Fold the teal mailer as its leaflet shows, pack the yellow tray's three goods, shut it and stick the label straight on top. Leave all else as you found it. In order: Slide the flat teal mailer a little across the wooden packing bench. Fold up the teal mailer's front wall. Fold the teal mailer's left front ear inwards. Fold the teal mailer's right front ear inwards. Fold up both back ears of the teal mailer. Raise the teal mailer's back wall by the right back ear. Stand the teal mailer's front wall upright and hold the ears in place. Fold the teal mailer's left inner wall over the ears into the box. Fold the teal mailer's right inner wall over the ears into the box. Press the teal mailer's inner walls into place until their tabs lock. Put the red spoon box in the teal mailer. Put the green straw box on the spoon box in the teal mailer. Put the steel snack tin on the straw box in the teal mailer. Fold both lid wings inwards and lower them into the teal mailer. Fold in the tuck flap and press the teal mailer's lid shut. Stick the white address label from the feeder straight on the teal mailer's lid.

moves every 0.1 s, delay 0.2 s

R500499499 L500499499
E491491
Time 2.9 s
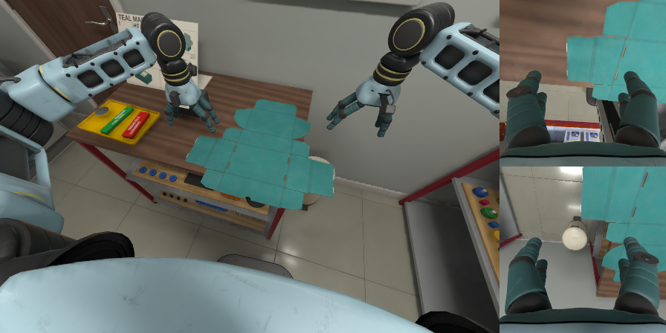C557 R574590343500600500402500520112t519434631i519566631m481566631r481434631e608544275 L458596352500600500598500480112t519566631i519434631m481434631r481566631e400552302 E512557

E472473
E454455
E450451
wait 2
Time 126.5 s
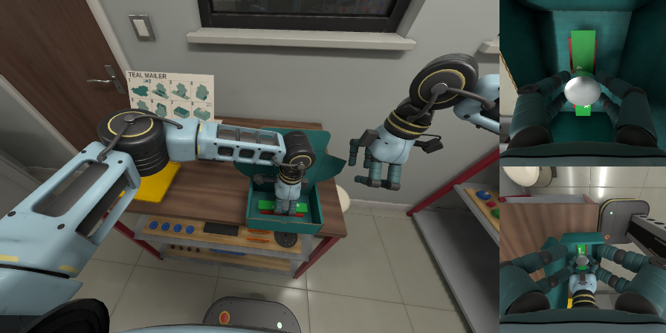C548 R566584317489599498490497401034t519475609i519525610m481525609r481475610e620539261 L526623321500600500509500600036t519526631i519474631m481469631r481531631e452553309 E506549

Lt500504500i500496500m500501500r500499500
Lt500501500r500498500
hold
L499498499m500501500
L499493499
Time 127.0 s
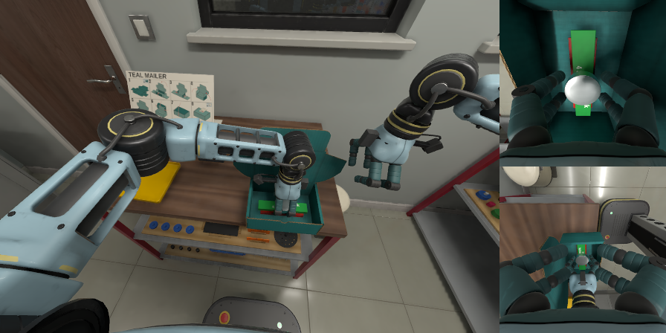C548 R566584317489599498490497401034t519475609i519525610m481525609r481475610e620539261 L526623321500600500509500600049t519533631i519468631m481467631r481533631e452553310 E506549

L499484499
L499468499e499483500
Re500501501 L499455499e498476499
L499456499
L499467499
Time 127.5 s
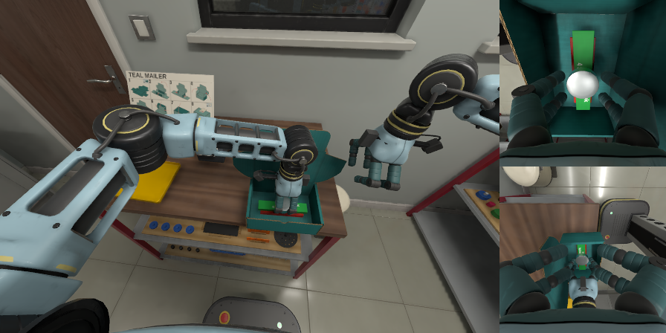C548 R566585317489599498490497401034t519475609i519525610m481525609r481475610e621540261 L526616321500600500509500600049t519533631i519468631m481467631r481533631e451549309 E506549

L499481499
hold
hold
hold
hold
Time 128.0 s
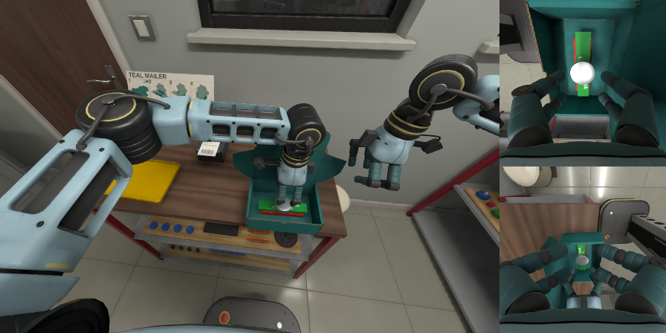C548 R566585317489599498490497401034t519475609i519525610m481525609r481475610e621540261 L526607321500600500509500600049t519533631i519468631m481467631r481533631e450544309 E506549

B497497500
B488489500
B475479500
B465470501
B461467501
B464469500
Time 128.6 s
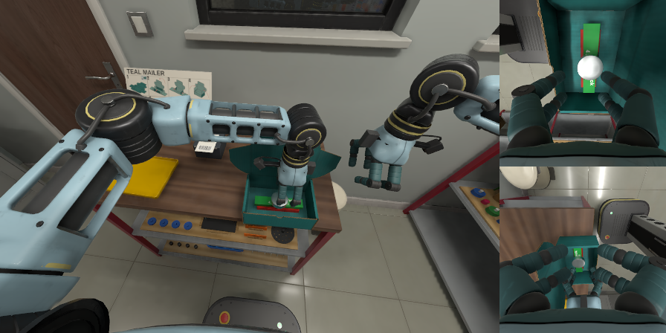C549 R566584316490599497490496401034t519475609i519525610m481525609r481475610e622540259 L526607320500600500509500600049t519533631i519468631m481467631r481533631e451544308 E506549

B472476500
B486487500
hold
hold
hold
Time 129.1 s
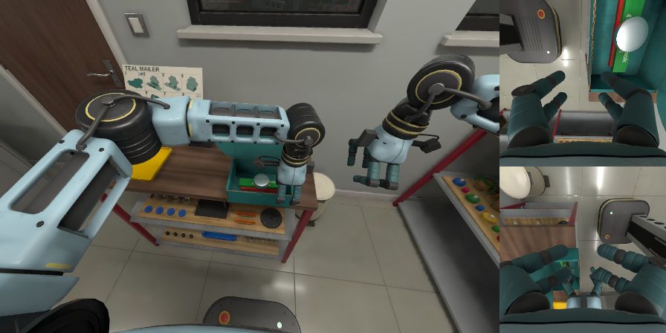C548 R565585318489599498490497401034t519475609i519525610m481525609r481475610e619540263 L525607322499600500509500600049t519533631i519468631m481467631r481533631e449545310 E506549

hold
hold
hold
hold
hold
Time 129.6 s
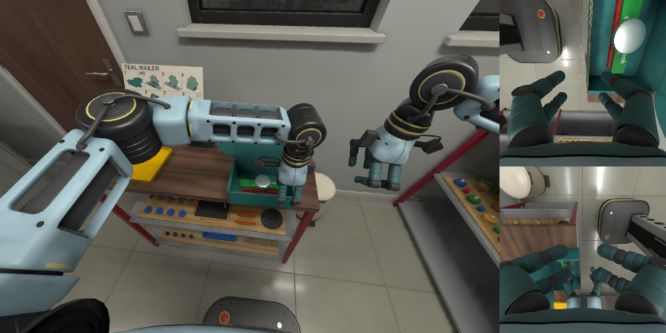C548 R566585318489599498490497401034t519475609i519525610m481525609r481475610e620540261 L526607321499600500509500600049t519533631i519468631m481467631r481533631e450544309 E506549

hold
hold
R482498517 L478488507500500499500t500498500i500502500m500502500r500498500
R464498537 L457477517499500498500t500495500i500505500m500505500r500495500
R450497555 L439468525499500497500r500495500
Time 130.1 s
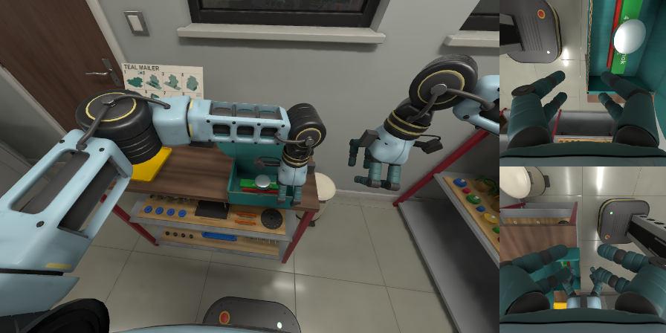C548 R565585318489599498490497401034t519475609i519525610m481525609r481475610e620540262 L525606321500600500509500600048t519532631i519468631m481467631r481533631e449544309 E506549

R446498564 L431464528499500497500t500495500i500505500m500505500r500495500
R456499570 L430463527499500497500t500499500i500501500m500502500r500498500
R468499572 L431462526499501498500t500494499i500510498m500511498r500489498
R479500565 L432462526499501498500t500498500i500502500m500502500r500497500
R485500553 L432463527499500498500t500494499i500509498m500509498r500491498
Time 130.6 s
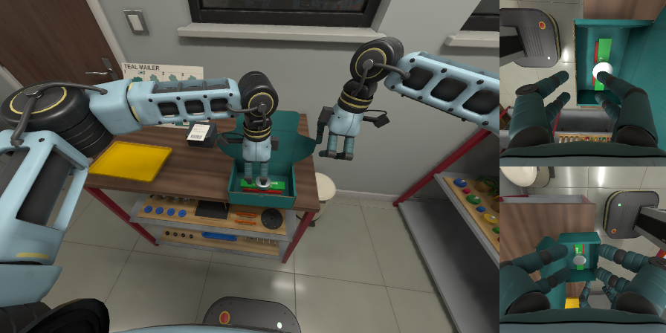C548 R548584342490599496490495401034t519475609i519525610m481524609r481475610e601536284 L500593331504600499509501600036t519526631i519474631m481474631r481526631e426540306 E506549

R491501534 L435463532499500498500t500501501i500498501m500498501r500502501
L442466538499500498500
R499500505502500500500 L465474550499501498500m500496501r500504501
L490484560499501498500
L509493559499501498500
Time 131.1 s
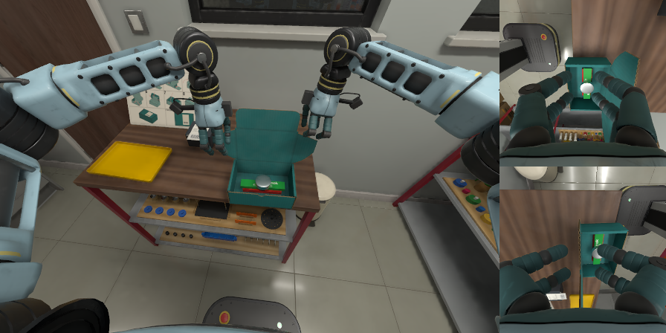C548 R544584357489599497490496401034t519475609i519525610m481524609r481475610e588537292 L477580345508600497509502600032t519525631i519476631m481476631r481524631e413538301 E506549

L515498550
L512500531
hold
hold
hold
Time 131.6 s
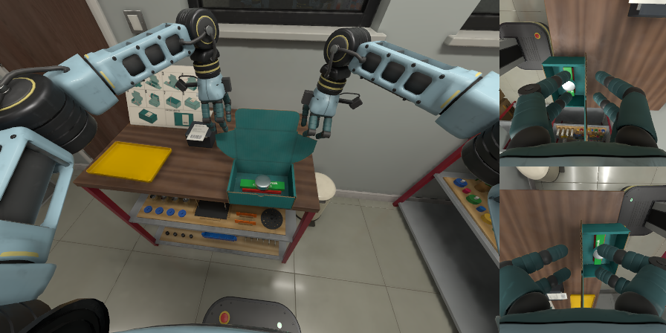C548 R544584356489599498490497401034t519475609i519525610m481524609r481475610e588537291 L480578363510599495510504599033t519525631i519476631m481475631r481525631e427538306 E506549

hold
hold
hold
R500499499 L500499499
L501499499
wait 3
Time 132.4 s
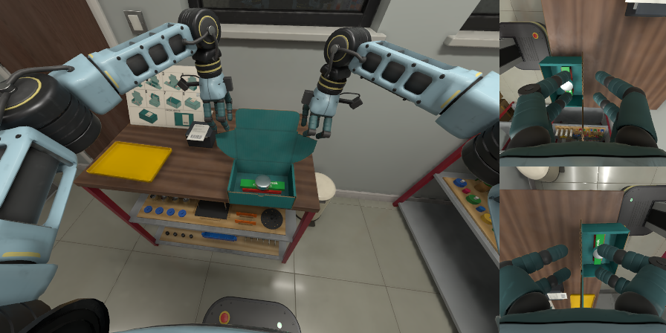C548 R544584357489599498490497401034t519475609i519525610m481524609r481475610e588537291 L480578363510599496510503599033t519525631i519476631m481475631r481525631e427538306 E506549

hold
E492498
E474494
E456489
E452488
E465491
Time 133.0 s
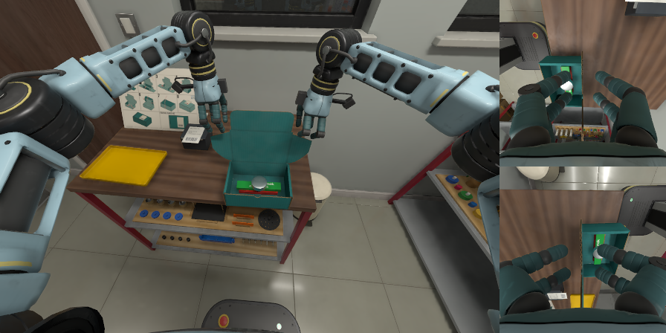C547 R534585359490599497498497400034t519475609i519525610m481524609r481475610e583538298 L470579361510599497502503600033t519525631i519476631m481475631r481525631e422538300 E501548

hold
hold
hold
hold
hold
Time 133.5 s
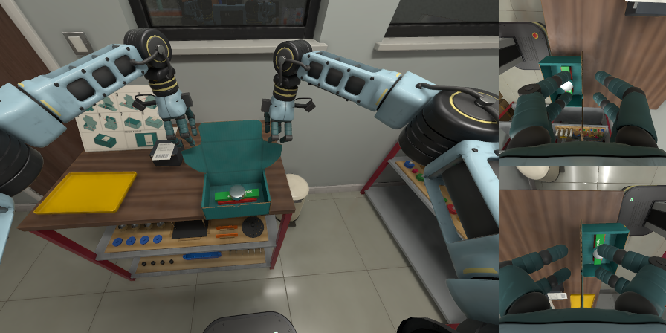C546 R518585362490599496510497401034t519475609i519525610m481524609r481475610e575538307 L455579356510599498490503599033t519525631i519476631m481475631r481525631e414539290 E494546

hold
R501508500t500505500i500496500m500495500r500505500 L500507497500498499500t500495500i500505500m500505500r500495500
R501516500500499500500 L500516497499496499500
R501524500t500505500i500496500m500495500r500505500 L500524496t500494500i500505500m500505500r500495500
R500527499t500505500i500494500m500495500r500505500 L500528497t500495500i500505500m500505500r500495500
R500526498t500501499i500498499m500499499r500501499 L500526498500499500500t500496499i500505499m500506499r500494499
R500522498t500503498i500494497m500495497r500505497 L500522497t500490497i500515495m500515495r500485495
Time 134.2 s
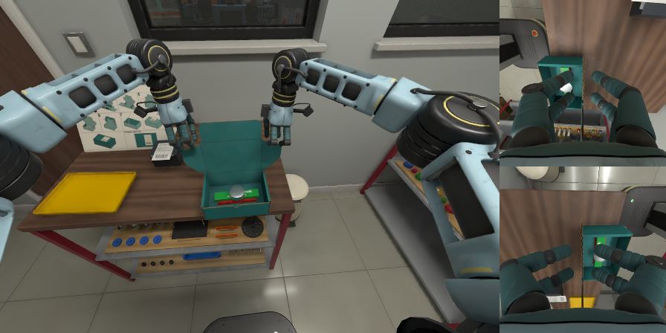C546 R519591362490599496511497401023t519481609i519520610m481519609r481481609e575541307 L455585355511599498487503599021t519518631i519481631m481481631r481519631e412541289 E494546

R500514498t500501500i500499500m500499500r500501500 L500514498t500496499i500505499m500505499r500495499
Rt500503499i500496498m500496498r500504498 Lt500502501i500498501m500498501r500503501
Rt500505498i500493497m500494497r500507497
Rt500500501i500500501m500501501r500500501 Lt500503501
Rm500502502 Lr500502501
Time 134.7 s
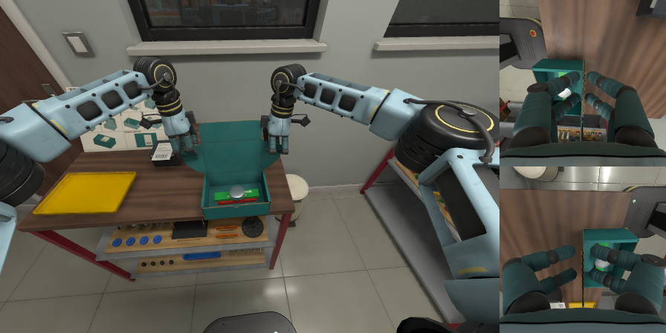C546 R518597362490599496511497401013t519486608i519514607m481514607r481486607e576543307 L455591355511599498487504599013t519515631i519486630m481486630r481514630e411544289 E494546

Ri500503502
Rt500505500i500496501m500496501r500504501 Lt500495500i500504500m500504500r500496500
Rt500505500m500496501 Lr500495500
Rt500505500i500495500m500496500r500505500 Lt500495500i500504500m500504500r500495500
Rt500505500i500495500m500495500r500505500 Lt500495500i500504500m500504500r500495500
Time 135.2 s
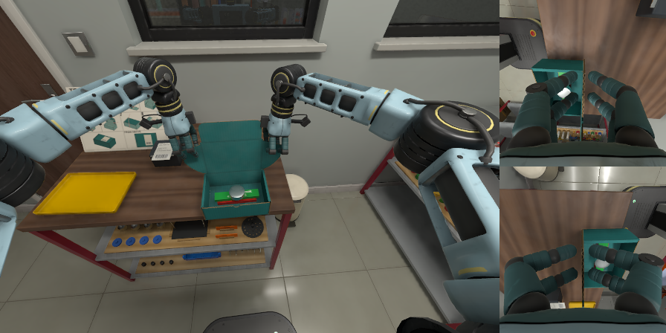C546 R519597362490599496511497401009t519488609i519513609m481513609r481488609e576543307 L455591355511599498487504599009t519512631i519487631m481487631r481513631e411544289 E494546

Rt500505500i500495500m500495500r500505500 Lt500495500i500504500m500504500r500495500
Rt500505500i500495500m500495500r500505500 Lt500495500i500504500m500504500r500495500
Rt500500499i500499500m500499500r500501500 Lt500499500i500504500m500504500r500495500
Rt500504495i500493493m500493494r500507494 Lt500495497i500506497m500506497r500494497
Rt500509492i500486487m500487488r500513488 Lt500485492i500521488m500521488r500479488
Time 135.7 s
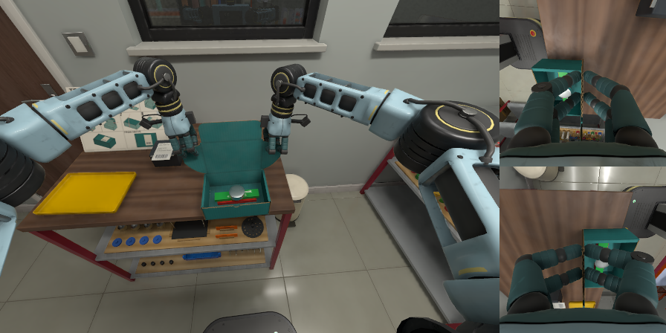C546 R519597362490599496511497401000t519493610i519508610m481508610r481493610e576543308 L455591355511599498487503599000t519507632i519491631m481491631r481508632e411544289 E494546

R501500499t500512489i500482482m500483483r500517483 Lt500477486i500532478m500532478r500468477
Rt500511491i500484485m500484485r500516485 Lt500475484i500535474m500535473r500465473
Rt500510492r500515486
R501499497500504500500m500485486 L500499497500496500500t500477485
R501499495500512500500e503494498 L501499495500488501500
R500499492501521500500e507494497 L502499492501479501500e493495496
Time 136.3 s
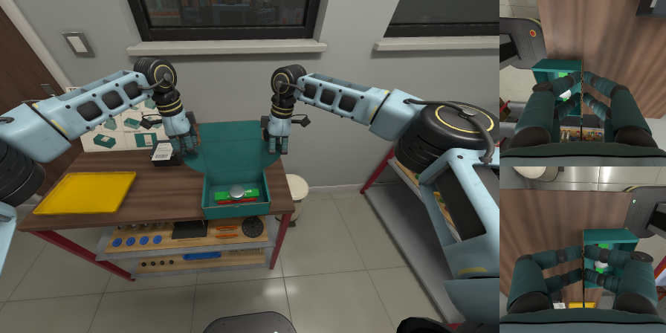C546 R519597362490599496511497401000t519494607i519506608m481507607r481494608e576543307 L455591355511599498487503599000t519505630i519493630m481493630r481505630e411544289 E494546

R500498489501530499500 L503499488501470501500
R498498486501537499500 L504499486501464501500
R497499486501540499500 L506499486500461501500
R495499486501541500500 L507499487500460501500
R494500487501542500500 L509499488500459501500
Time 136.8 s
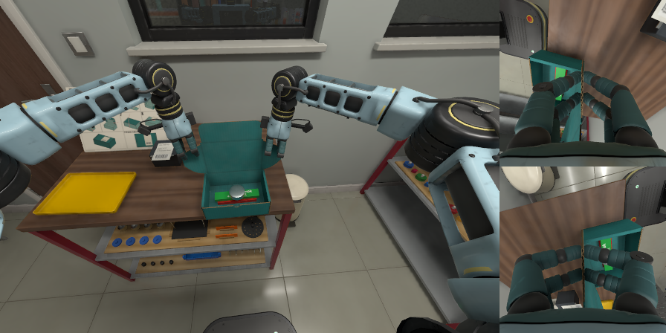C546 R518597359490600500477498403000t519494607i519506608m481507607r481494607e580541306 L455591352510599503455502589000t519505630i519493630m481493630r481505630e407542286 E494546

R493499487500542500500 L510499489500459500500
R492499488500542500500 L512499489500459500500
R491499489500541500500 L512499491501459500500
R489499490501541500500 L513499492501459501500
R488499492501541499500 L514499494500459501500
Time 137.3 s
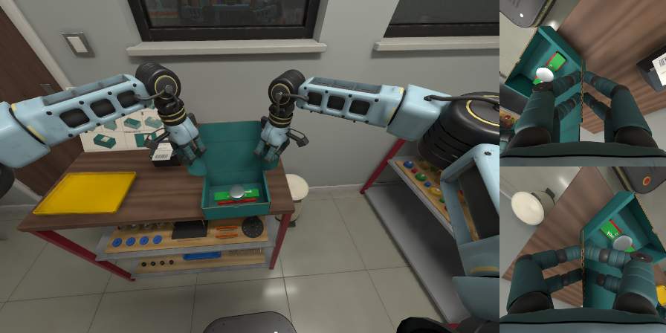C546 R516597355492600506429499430000t519494607i519506608m481507607r481494608e582538305 L459591348506600508415501552000t519505630i519493630m481493630r481505630e406540285 E494546

R488499493501540500500e486491502 L514499495500460500500
R488500494500537500500 L513499496500464500500e513494506
R489500496501533500500 L512500497501468500500e512493505
R492500496503525500500 L509500497503476500500
R495501495506515501500 L507501495506485500500
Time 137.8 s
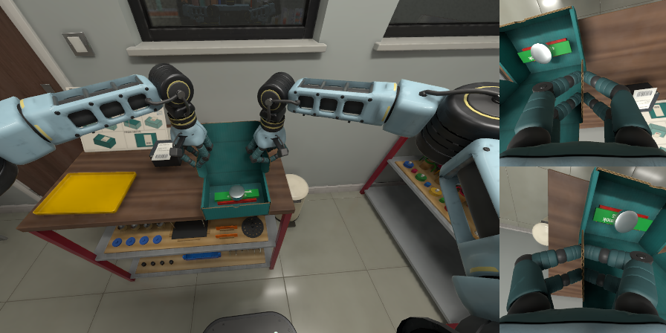C546 R512597352497599510403500477000t519494607i519506608m481507607r481494608e578535305 L463591346500599510400500501000t519505630i519493630m481493630r481505630e409538287 E494546

R498503494512506501500 L504503492511494501500
R500506492517501502500 L503506489517500502500
R500508491521498502500 L502509487521502502500
R500509491521498502500 L502510488521502502500
R497511491520497502500e514512498 L502511489520501502500
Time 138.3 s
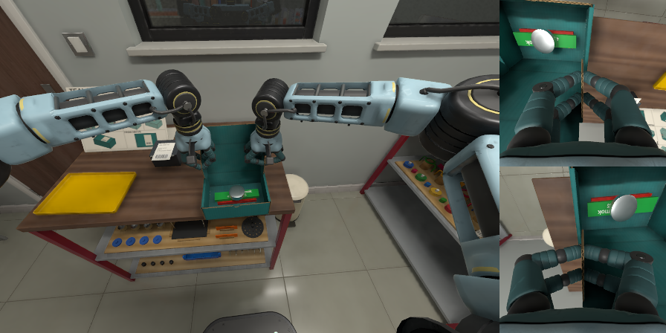C546 R511599351498597523400500494000t519494607i519506607m481507607r481494608e581533304 L465593344496597523401500484000t519505630i519493630m481493630r481505630e406536284 E494546

R497511492519498502500e520552504 L504513490519502502500e486524496
R499512494520499502500e521579505 L504514491520502502500e484562499
R500512497521500502500r500516485 L503515492520501502500
R501513500522501502500e512583494 L501516494521500502500t500477486i500534473m500531476r500464472e491586495
R501516499524500501500e508577489 L499519495524501503500e496579488
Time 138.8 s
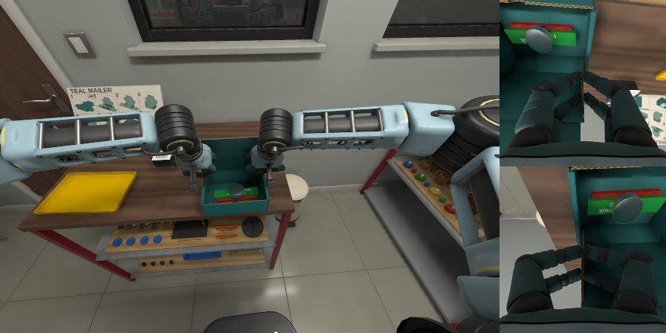C545 R511602349494588548400498492000t519494607i519506607m481505607r481493608e588550305 L466597341494588548401501486000t519505630i519493630m481495629r481508631e399549283 E494546

R502518499526499500500e507572483 L499522494526502504500e495576482
R503518499526496498500e507555482 L498522495525504506500e496558479
R503516500523494496500e508534485 L498520496522506508500
R502511500516495496500e505517491 L498514498515506507500
hold
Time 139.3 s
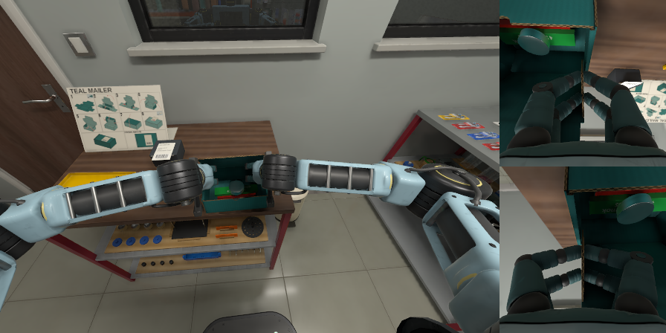C545 R511608349492568573401500489000t519494607i519506607m481506607r481494607e592574299 L466604339492568573401501489000t519505630i519493630m481494630r481507630e397574277 E494546

L499504499
R500501499502499499500
hold
hold
hold
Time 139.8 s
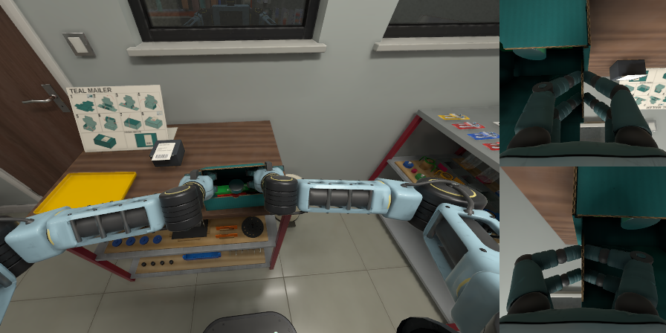C546 R512610349491560579401504486000t519494607i519506607m481506607r481494607e593576298 L465606339492560579400497493000t519505630i519493630m481494630r481507630e396576275 E494546

R500500499500500500500t500505497i500492494m500492494r500509493
Rt500499500i500499500m500500501r500501500
Rt500498500i500502500m500502500r500498500
Rt500496499i500504499m500504499r500496499
Rt500490500i500510500m500511500r500490500
Rt500479503i500521503m500522503r500478503
Rt500472515i500530518m500531518r500469518
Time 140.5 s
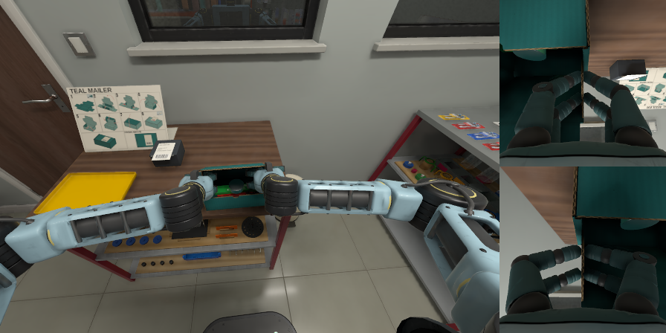C545 R512610349491560579401504486007t519488607i519511608m481511608r481488608e593576298 L465606339492560579400496493000t519505630i519493630m481494630r481506630e396576275 E494546

Rt500468522i500535522m500535522r500465522
Rt500463517i500539517m500539517r500465517
Rt500474508r500473507
Ri500516501
Rt500496500
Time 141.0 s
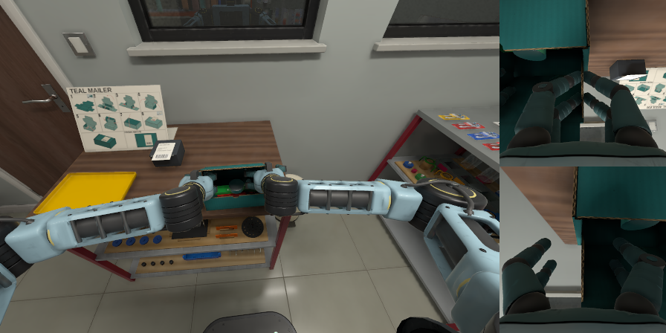C545 R512610349491560579401504486106t519438631i519560631m481560631r481441631e593576298 L465606339492560579400496493000t519505630i519493630m481494630r481506630e396576275 E494546

hold
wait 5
R501496496
R501490489
R502484481 Lt499478487i500535473
R503479475
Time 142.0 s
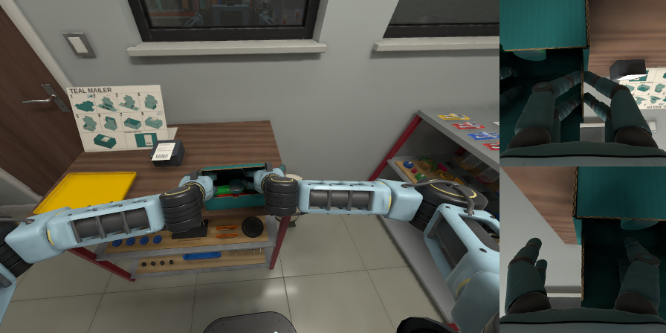C546 R512609348491560579401504486112t519434631i519566631m481566631r481434631e593576298 L465606339492560579400496493000t519505630i519493630m481494630r481506630e396576275 E494546

R516480480493500499500
R540483492480500497500
R551479507473496493500
R545466521473487489500
R527448531479477485500
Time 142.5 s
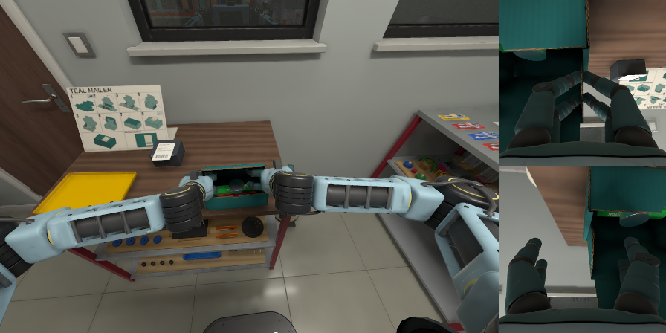C545 R521603343492571570401505484112t519434631i519566631m481566631r481434631e601571294 L465606339492560579400496493000t518505630i519493630m481494630r481506630e396576275 E494546

R510433539484469483500
R496426541487465482500
R486426539488463482500 Lt500480488i500537472m500530478r500463472
R471440528489462481500 Li500538471m500531477r500463471
R452463513490462481500
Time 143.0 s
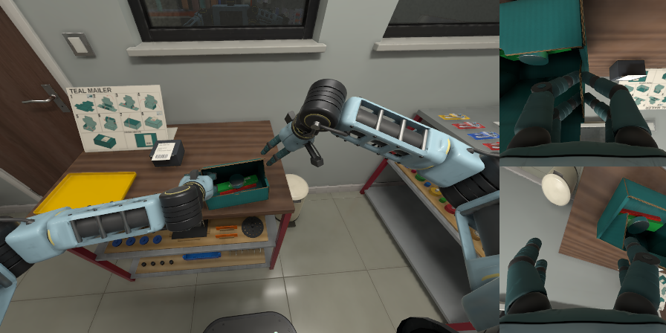C546 R526580357490588546418519446112t519434631i519566631m481565631r481434631e597556299 L465606339492560579400497492000t518504630i519492630m481494630r481506630e396576275 E494546

R433484498491462481500
R421500488491463481500 Li500536472m500533476r500464473
R417510480491463481500
R419520472490463480500
R435524470492468484500
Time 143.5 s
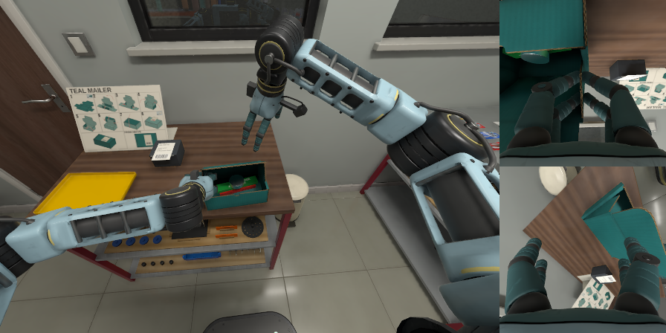C546 R502572357494596528462524411112t519434631i519566631m481565631r481434631e569546309 L465606339492560579400496493000t519504630i519492630m481494630r481506630e396576275 E494546

R459521474495479490500
R482515483 Li500537471r500464472
hold
R500504496
hold
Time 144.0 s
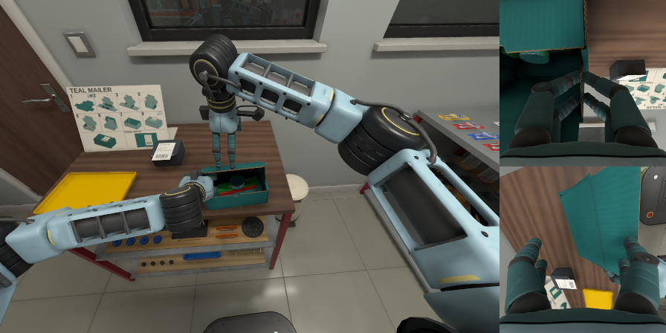C546 R486580348502598520492521402112t519434631i519565631m481565631r481434631e554546310 L465607339492560580400496493000t519504630i519492630m481494630r481506630e396576274 E494546

Ri500502500
hold
Lt500484491i500530480m500526483r500472481
Ri500503499 Lt500495498i500511495m500510496r500489495
Lt500501500i500499500m500499500r500501500
Lt500503500i500497500m500497500r500503500
Ri500503498 Lt500504500i500495500m500495500r500504500
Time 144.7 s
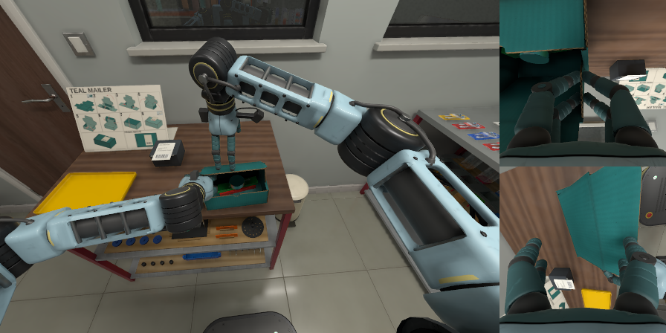C546 R486580348501598520492520402112t519434631i519565632m481565631r481434631e554546310 L465607339492560580400496493000t519506631i519491631m481493631r481508631e396576274 E494546

Lt500519500i500483500m500482500r500517500
Ri500503498 Lt500528500i500472500m500471500r500529500
Lt500530500i500473500m500471500r500529500
Ri500503499 Lt500519500
Lm500490500r500510500
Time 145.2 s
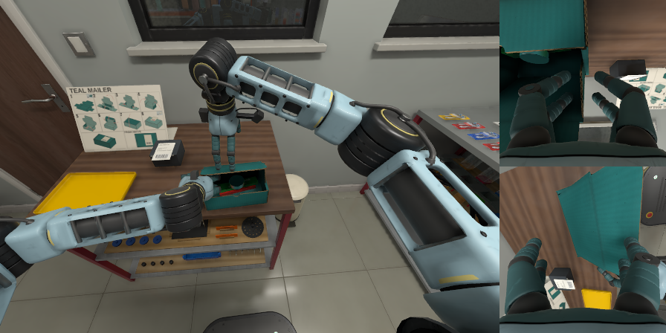C546 R486580348501598520492520402112t519434631i519566631m481565631r481434631e554547310 L465607339492560580400496493051t519534631i519467631m481467631r481533631e396576274 E494546

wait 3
Ri500501500
hold
hold
L501498498
L501493492
Ri500501500 L502487484
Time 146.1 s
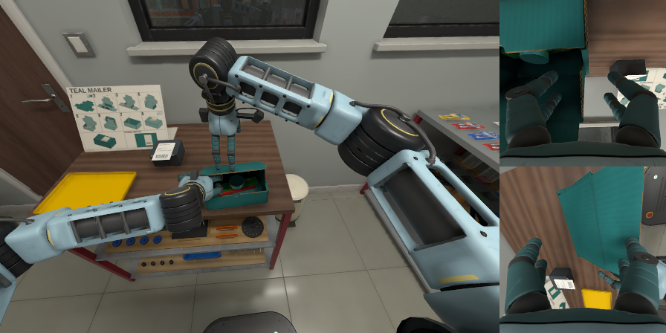C546 R486580348501598520492520402112t519434631i519567631m481565631r481434631e554547310 L465607339492560579400496493068t519542631i519458631m481458631r481542631e396576274 E494546

L503481478
L499478475498500500500
Ri500501499 L479483481488499499500
L457490489477500498500
L449495502475506492500
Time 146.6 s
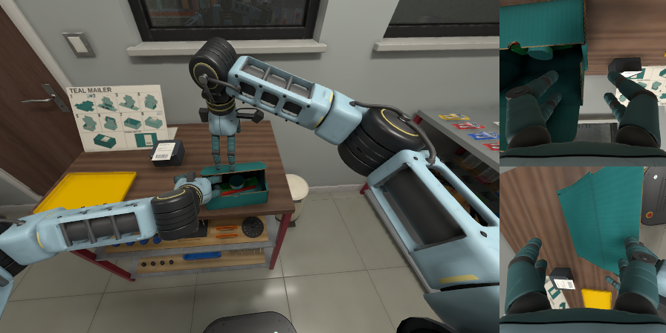C546 R486580348501598520492520402112t519434631i519566631m481565631r481434631e554547310 L464600332492562578400497493068t519542631i519458631m481458631r481542631e394574273 E494546

L455498514478512486500
L469500527486519479500
L480501537492522474500
Ri500503499 L487502543496524471500
Ri500503499 L489502546498524469500
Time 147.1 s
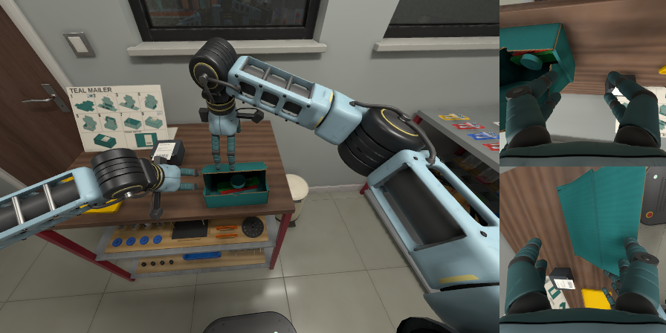C546 R486580348501598520492520402112t519434631i519565631m481565631r481434631e554547310 L450601337517581557401514509068t519543631i519458631m481457631r481542631e382567258 E494546

L489502548499524469500
L489502549500524469500
L490503549500524469500
L494505548500524469500
L504506544500522471500
